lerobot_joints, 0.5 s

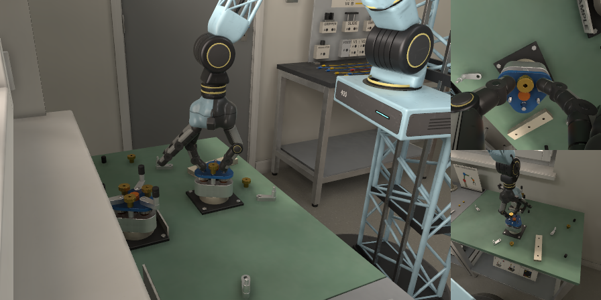R joints -16 32 -6 120 8 28 22, 608 107 125, 0 0 -100, 95 -30 0, 31, tips 0 -28 176, 30 123 158, 0 26 178, -30 123 159. Torso joints 480. Base. Camera 792 1020 562, -21 -89 -40, -98 22 2
{"j1.pos": -16.2, "j2.pos": 32.5, "j3.pos": -6.3, "j4.pos": 119.6, "j5.pos": 7.6, "j6.pos": 28.3, "j7.pos": 21.7, "grip.pos": 20, "thumb_x.pos": 0.0, "thumb_y.pos": -28.2, "thumb_z.pos": 175.6, "index_x.pos": 30.3, "index_y.pos": 123.3, "index_z.pos": 158.3, "middle_x.pos": 0.0, "middle_y.pos": 26.3, "middle_z.pos": 178.0, "ring_x.pos": -30.3, "ring_y.pos": 123.1, "ring_z.pos": 158.5, "t1.pos": 479.8, "forward.pos": 0.0, "left.pos": 0.0, "turn_left.pos": 0.0}

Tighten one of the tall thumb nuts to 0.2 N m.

{"j1.pos": -16.8, "j2.pos": 34.6, "j3.pos": -6.4, "j4.pos": 115.4, "j5.pos": 7.5, "j6.pos": 30.4, "j7.pos": 22.4, "grip.pos": 20, "thumb_x.pos": 0.0, "thumb_y.pos": -26.9, "thumb_z.pos": 175.3, "index_x.pos": 30.3, "index_y.pos": 125.8, "index_z.pos": 155.8, "middle_x.pos": 0.0, "middle_y.pos": 26.6, "middle_z.pos": 178.0, "ring_x.pos": -30.3, "ring_y.pos": 124.5, "ring_z.pos": 157.3, "t1.pos": 479.7, "forward.pos": 0.0, "left.pos": 0.0, "turn_left.pos": 0.0}
